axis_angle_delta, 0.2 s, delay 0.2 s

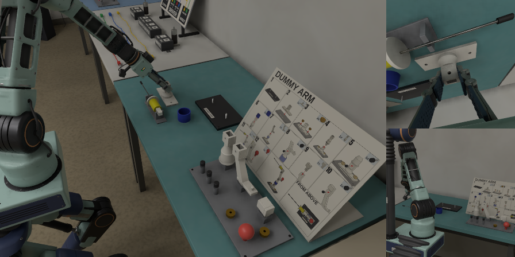R 539 321 59, 63 -2 -78, 4 100 0, 32. Base. Camera 203 -707 716, 32 70 -64, 91 -41 0

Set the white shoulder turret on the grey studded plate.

position: 0.9 -1.2 3.0; rotation: 0.50 -0.68 0.54 0.1; gripper: 2.3
base: 0.0 0.0 0.0
